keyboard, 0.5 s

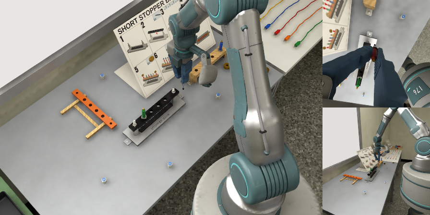R 78 1031 833, 5 100 -3, 71 -6 -70, 10. Camera 1187, 0 82 57, 100 0 0

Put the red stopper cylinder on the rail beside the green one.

> a88 r3 s67 k2 l2 x10
